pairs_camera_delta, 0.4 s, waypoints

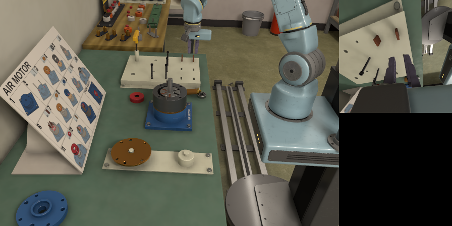R 89 -262 1246, -2 82 58, 99 10 -10, 17. Base. Camera 574, 2 -81 -58

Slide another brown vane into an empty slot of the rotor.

position x=+10 y=-13 z=+32 rotation rx=+0.3 ry=-4.5 rz=-2.8 | base forward=+0 left=+0 turn_left=+0.0
